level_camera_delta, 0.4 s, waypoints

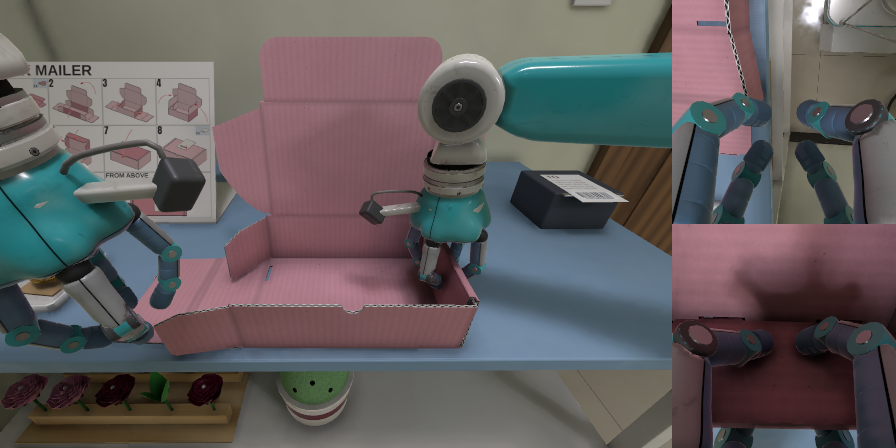R 141 251 278, 13 99 0, 68 -9 72, 11, tips 0 -18 119, 19 0 119, 0 7 119, -6 0 119. L -160 175 149, 9 99 11, 71 1 -70, 26, tips 0 20 123, 20 0 123, 0 -20 123, -20 0 123. Base. Head 0 32. Camera 288, 0 53 85, 100 0 0

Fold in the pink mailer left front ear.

R510502500500500499489t500513493i479500488m500475480r525500480 L512508496500500500501t500500500i500500500m500500500r500500500 B500500500
